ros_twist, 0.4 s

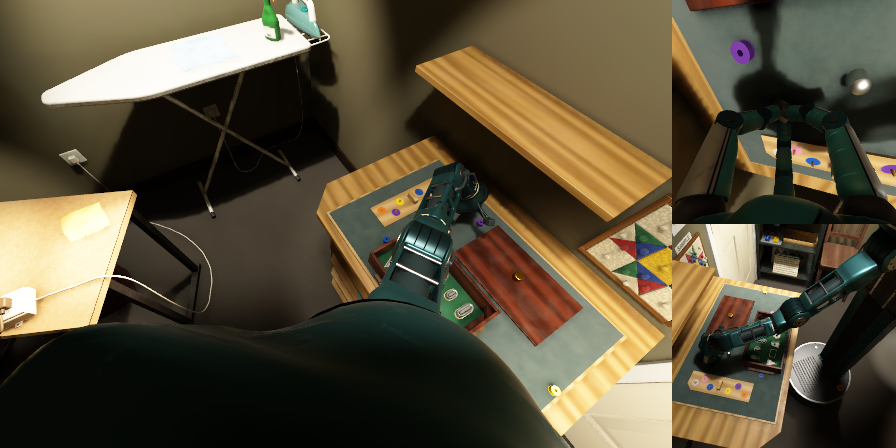R 701 -102 36, 29 -4 -96, -37 92 -14, 8, tips 0 -13 151, 11 6 151, -10 6 151. Base. Camera 92 29 765, 47 22 -86, 43 -90 0

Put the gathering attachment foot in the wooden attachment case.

twist: {linear: {x: 0.000, y: 0.000, z: 0.010}, angular: {x: 0.00, y: 0.00, z: 0.00}}
gripper: {position: 0.000}
thumb: {thumb_x: 0.000, thumb_y: 0.000, thumb_z: 0.000}
index: {index_x: 0.000, index_y: 0.000, index_z: 0.000}
middle: {middle_x: 0.002, middle_y: 0.000, middle_z: 0.000}
cmd_vel: {linear: {x: 0.000, y: 0.000}, angular: {z: 0.000}}
